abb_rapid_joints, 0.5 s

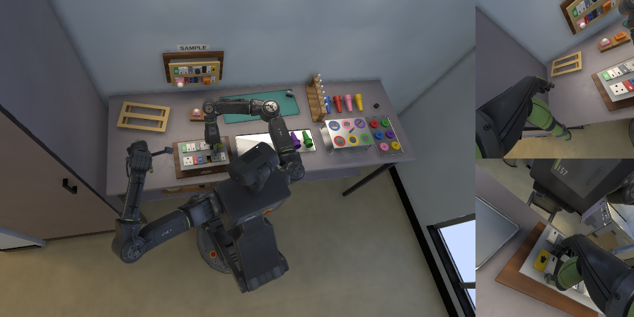R joints 98 10 -96 78 135 -95 -98, 375 14 66, -1 -3 -100, -98 22 0, 41, tips 14 18 124, 24 74 125, 5 74 125, -10 43 56, -22 42 51. L joints 34 116 11 118 117 -84 30, 302 358 305, 0 0 -100, -100 0 0, 96, tips 15 12 123, 21 -106 124, 4 -106 125, -13 -107 122, -28 -104 102. Torso joints 333. Base. Camera -248 322 1377, 35 -26 -90, -40 -91 11
T_ROB_R: MoveAbsJ [97.6,9.9,-95.6,78.3,134.6,-94.9,-98.3], vmax, fine, tool0;
T_ROB_R: g_MoveTo 41.0;
T_ROB_R: Set_thumb [14.4,17.7,124.0];
T_ROB_R: Set_index [23.7,73.7,125.4];
T_ROB_R: Set_middle [5.4,73.8,124.8];
T_ROB_R: Set_ring [-10.0,43.1,56.2];
T_ROB_R: Set_little [-21.8,41.6,51.4];
T_ROB_L: MoveAbsJ [34.2,116.1,10.8,118.3,116.5,-84.2,30.1], vmax, fine, tool0;
T_ROB_L: g_MoveTo 96.0;
T_ROB_L: Set_thumb [15.0,12.0,123.1];
T_ROB_L: Set_index [21.1,-105.7,124.2];
T_ROB_L: Set_middle [4.0,-106.2,125.3];
T_ROB_L: Set_ring [-12.6,-106.9,121.5];
T_ROB_L: Set_little [-28.2,-104.4,102.2];
Set_torso [332.8];
Set_base [0.0,0.0,0.0];

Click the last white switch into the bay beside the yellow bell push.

T_ROB_R: MoveAbsJ [101.9,15.3,-95.1,80.8,138.3,-94.1,-93.2], vmax, fine, tool0;
T_ROB_R: g_MoveTo 57.4;
T_ROB_R: Set_thumb [14.3,10.2,124.1];
T_ROB_R: Set_index [23.7,81.2,125.5];
T_ROB_R: Set_middle [5.8,81.3,124.8];
T_ROB_R: Set_ring [-9.9,40.7,62.7];
T_ROB_R: Set_little [-21.8,39.6,55.4];
T_ROB_L: MoveAbsJ [33.8,116.5,11.3,118.3,116.8,-84.0,30.2], vmax, fine, tool0;
Set_base [0.0,0.1,0.0];
